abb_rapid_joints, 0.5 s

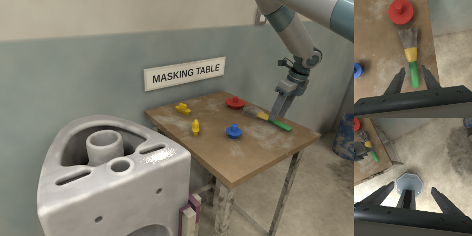R joints 115 18 -78 125 -60 91 -70, 362 -17 322, 0 0 -100, 0 -100 0, 128. L joints -56 137 27 133 69 -52 121, 481 320 45, 17 11 -98, 53 -85 0, 55. Torso joints 721. Base. Camera -358 769 476, 88 -4 -47, -3 -100 2
T_ROB_R: MoveAbsJ [114.9,18.3,-78.4,125.4,-59.6,91.4,-70.1], vmax, fine, tool0;
T_ROB_R: g_MoveTo 128.0;
T_ROB_L: MoveAbsJ [-55.7,137.2,27.3,133.2,69.2,-51.8,120.7], vmax, fine, tool0;
T_ROB_L: g_MoveTo 55.0;
Set_torso [721.1];
Set_base [0.0,0.0,0.0];

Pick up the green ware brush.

T_ROB_R: MoveAbsJ [115.0,18.3,-78.4,125.4,-59.6,91.3,-70.0], vmax, fine, tool0;
T_ROB_L: MoveAbsJ [-60.5,137.7,27.6,132.1,64.0,-51.5,124.2], vmax, fine, tool0;
Set_base [0.1,-0.1,0.0];
